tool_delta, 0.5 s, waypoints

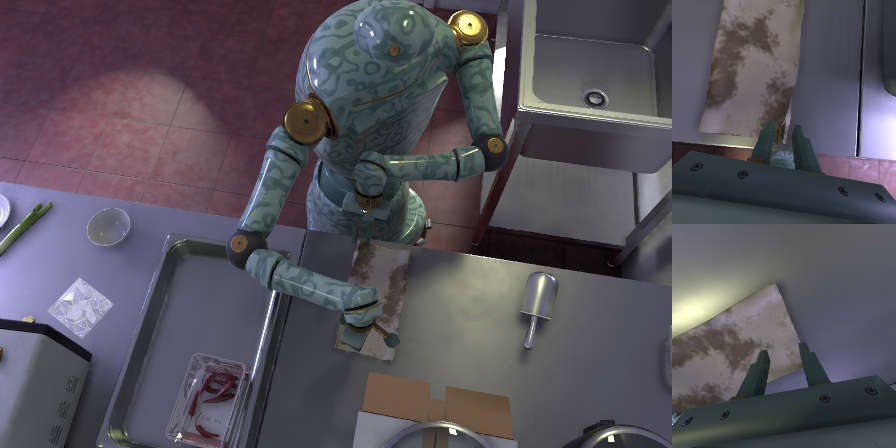R 14 1354 402, 0 100 -3, -43 -3 -90, 41. L 20 1347 653, -13 90 -42, -96 -1 28, 24. Camera 1409, -3 89 46, 100 3 0

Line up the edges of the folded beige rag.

R481509506495505560496 L492498507499500501497
